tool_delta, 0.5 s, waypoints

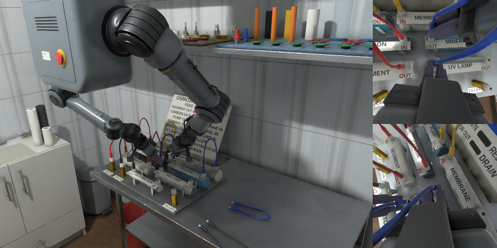R -77 650 1307, -36 75 55, 83 0 55, 12. L -151 646 1243, 48 82 32, 55 0 -83, 12. Base. Camera 1615, -1 35 94, 100 3 0

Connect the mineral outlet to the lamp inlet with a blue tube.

R497501504500500500488 L496499504500500500488 B500500500
